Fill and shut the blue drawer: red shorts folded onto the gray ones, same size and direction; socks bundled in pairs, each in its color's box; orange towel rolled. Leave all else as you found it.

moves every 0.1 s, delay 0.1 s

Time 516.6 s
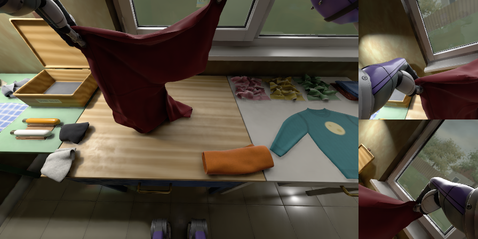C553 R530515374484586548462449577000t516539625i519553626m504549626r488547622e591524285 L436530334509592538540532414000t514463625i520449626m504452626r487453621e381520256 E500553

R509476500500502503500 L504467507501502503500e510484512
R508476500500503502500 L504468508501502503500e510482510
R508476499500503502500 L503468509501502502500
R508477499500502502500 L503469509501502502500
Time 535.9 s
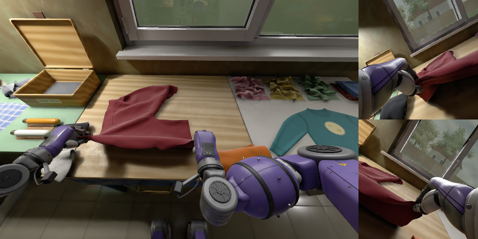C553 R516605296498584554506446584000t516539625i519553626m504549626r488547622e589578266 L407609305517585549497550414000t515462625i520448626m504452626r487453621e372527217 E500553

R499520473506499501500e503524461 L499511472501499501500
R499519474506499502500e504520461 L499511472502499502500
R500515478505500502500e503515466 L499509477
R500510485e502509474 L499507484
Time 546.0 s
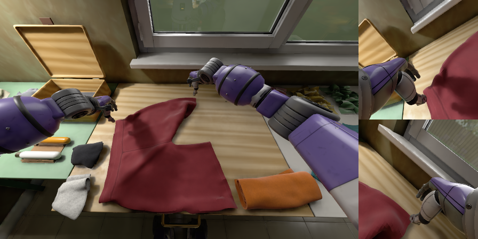C553 R519607378497599513479486597050t515514624i521579625m504579626r487579621e572560288 L422609336499600507518507402050t515485624i521420625m504421625r487421621e380550250 E500553

R503517503495503498500t500508499i500496499m500497499 L499516508495500499500t500492499i500504500m500502500
R502521504494503498500t500501500i500499500m500500499 L499519508495500499500t500499500i500501500m500500501
R501522503495503499500t500498500m500501500 L499520505496500499500t500503500i500501500m500501500
R501522501496502499500 L499520502
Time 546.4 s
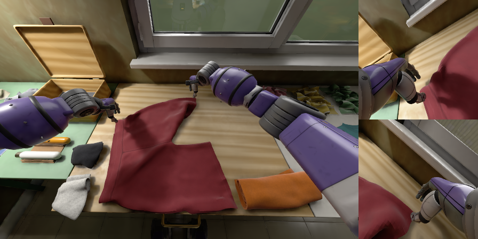C553 R519615379499600506483494598043t515519624i521576625m504577625r487579621e566561290 L422617338500600500518500402043t515481624i521423625m504422626r487421621e383553253 E500553

R500522500496502499500 L500520501499500500500
R500522500497501499500 L500519500
R500517501498501500500 L500515500
R500512501499501500500 L500511500
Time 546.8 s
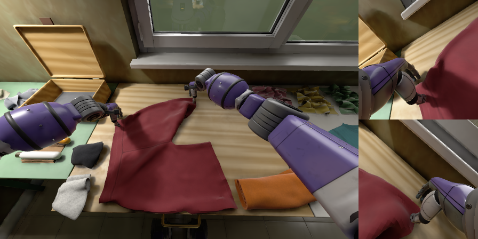C553 R520625379500600500485500599046t515517624i521577625m504578625r487578621e560563290 L422625339500600498518498402046t515484624i521423625m504423625r487421621e385556255 E500553

R500506500
hold
R500501500
L500501500
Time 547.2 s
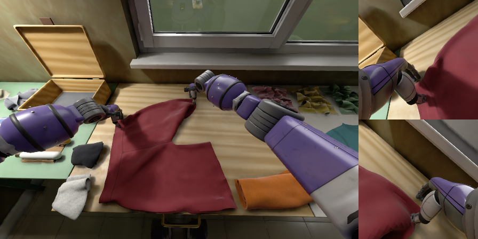C553 R520627379500600500486500599046t515517624i521577625m504578625r487578621e558564290 L422627339500600498518498402046t515484624i521423625m504423625r487421621e385558255 E500553

Lt500500501
hold
Rt500499501
hold
R501500500
hold
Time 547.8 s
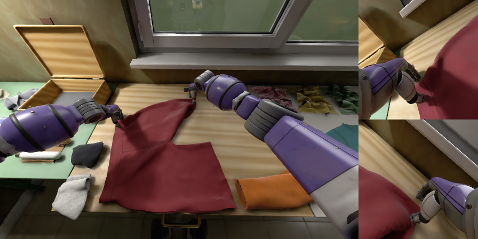C553 R520627379500600500486501599046t515516625i521577625m504578625r487578621e557564290 L422627339500600498518498402046t515484625i521423625m504423625r487421621e385558255 E500553

hold
hold
Rt500506500i500495500m500495500r500495500 L500501499t500495499i500504500m500505500r500505500
R500500498 L500501498
Rt500506499i500495500m500495500r500495500 L500501498t500495500i500504500m500504500r500505500
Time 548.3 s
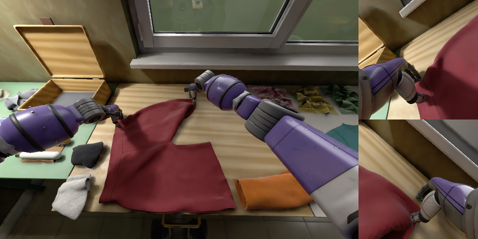C553 R520627379500600499486501599041t515518625i521574625m504575625r487576621e558564290 L422627339501600498518498402041t515482624i521425625m504426625r487424621e385558255 E500553

R501501498t500506499i500495500m500495500r500495500 L500501498i500504500m500504500r500505500
Rt500505500i500495500m500495500r500495500 L500501498t500496500i500504500m500504500r500505500
R500500498i500495500m500495500r500495500 L500501498t500496500i500504500m500504500r500505500
R500500498t499504500i500495500m500495500r500495500 L500501498t500496500i500504500m500504500r500505500
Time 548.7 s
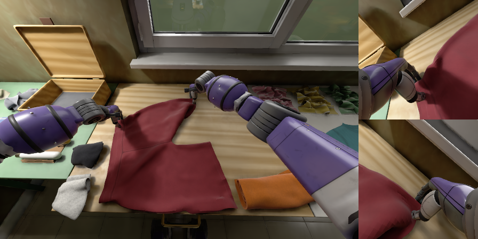C553 R520627378500600500486501599028t515525625i521568625m504569625r487569621e559564290 L422627338501600498518498402032t515478624i521430625m504431625r487431621e385558254 E500553

R500501498t500505500i500495500m500495500r500495500 L500501498t500496500i500504500m500504500r500505500
R500500498t500505500i500494500m500495500r500495500 L500501498t500495500i500504500m500504500r500505500
Rt500505500i500494500m500495500r500495500 L500501498t500495500i500504500m500505500r500505500
R501501499t500506500i500494500m500495500r500495500 L500501498t500495500i500504500m500505500r500505500
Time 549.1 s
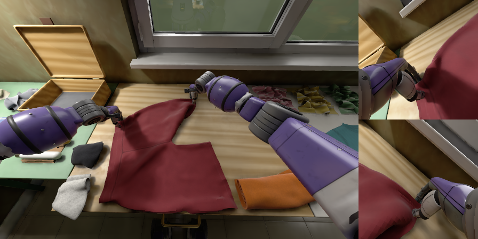C553 R520627377500600500486500599017t515530625i521561626m504562625r487563621e561565289 L422627337501600498518498402024t515474625i521435625m504436625r487437622e384557254 E500553

R501501498t500506500i500494500m500495500r500495500 L500501498t500494500i500504500m500505500r500505500
Rt500506500i500493500m500495500r500495500 Lt500494500i500505500m500505500r500505500
Rt500507499i500493499m500494499r500495500 Lt500494500i500505500m500505500r500505500
Rt499507499i500492498m500494499r500495500 Lt500493499i500505500m500505500r500505500
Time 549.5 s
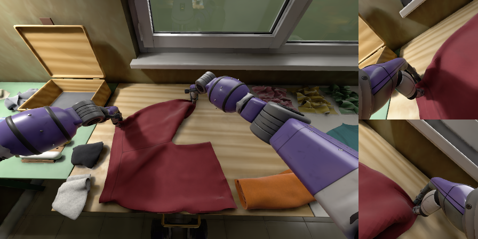C553 R520627377500600500486500599005t516536625i521555626m504556626r487556622e562565289 L422627336500600498518498402014t515469625i521440625m504442625r487443622e384557253 E500553

Rt500507499i500493498m500495500r500495500 Lt500492499i500505500m500506500r500505500
Rt500502500m500495500r500495500 Li500506500m500506500r500505500
Rt500502499i499498499m500493499r500495500 Lt500494500i500506500m500506500r500506500
Rt500508498i499497499m500497498 Lt500494500i500507499m500507499
